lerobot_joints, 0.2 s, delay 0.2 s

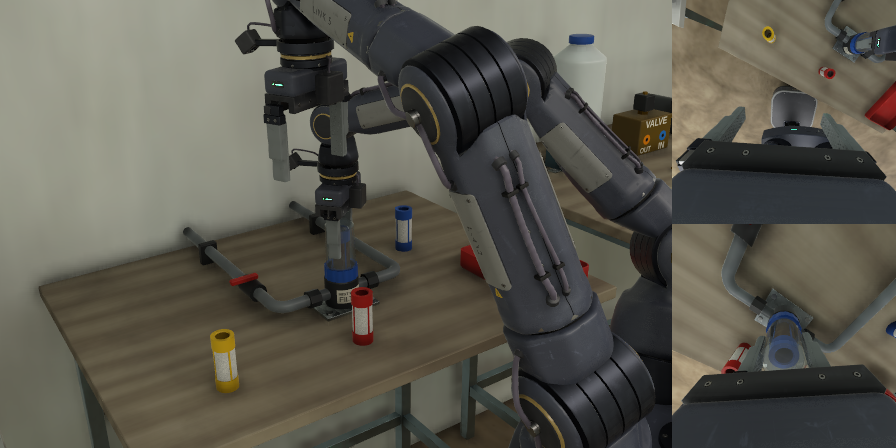R joints -33 54 -36 63 9 73 168, 590 -104 119, 1 0 -100, 29 -96 0, 51. L joints -24 22 4 62 -20 105 24, 451 138 367, 0 0 -100, 0 -100 0, 110. Torso joints 465. Base. Camera -128 861 663, 55 -74 -39, -81 -59 -4
{"right_j1.pos": -32.6, "right_j2.pos": 53.6, "right_j3.pos": -36.1, "right_j4.pos": 62.8, "right_j5.pos": 8.7, "right_j6.pos": 72.6, "right_j7.pos": 168.4, "right_grip.pos": 46, "left_j1.pos": -24.1, "left_j2.pos": 21.8, "left_j3.pos": 4.1, "left_j4.pos": 61.7, "left_j5.pos": -19.9, "left_j6.pos": 105.5, "left_j7.pos": 24.1, "left_grip.pos": 100, "t1.pos": 464.9, "forward.pos": 0.0, "left.pos": 0.0, "turn_left.pos": 0.0}

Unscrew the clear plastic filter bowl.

{"right_j1.pos": -28.0, "right_j2.pos": 51.3, "right_j3.pos": -26.0, "right_j4.pos": 62.8, "right_j5.pos": 0.3, "right_j6.pos": 72.3, "right_j7.pos": 126.3, "right_grip.pos": 37, "left_j1.pos": -24.1, "left_j2.pos": 21.7, "left_j3.pos": 4.1, "left_j4.pos": 61.7, "left_j5.pos": -19.9, "left_j6.pos": 105.5, "left_j7.pos": 24.1, "left_grip.pos": 100, "t1.pos": 464.9, "forward.pos": -0.2, "left.pos": 0.0, "turn_left.pos": 0.0}
